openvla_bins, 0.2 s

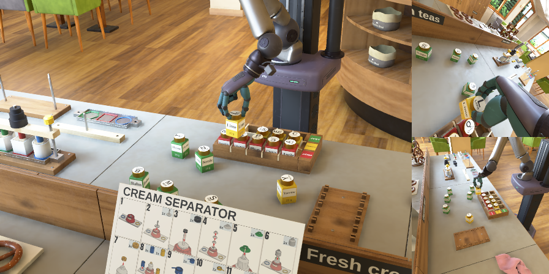R 92 -74 1573, 4 88 48, -98 12 -14, 31, tips 15 22 125, 24 67 125, 6 68 125, -10 42 57, -22 42 52. Base. Camera 881, -5 -88 -48

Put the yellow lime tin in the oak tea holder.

143 110 158 127 114 120 42 128 128 128 128 128 128 128 128 128 128 128 128 128 128 128 128 128 128
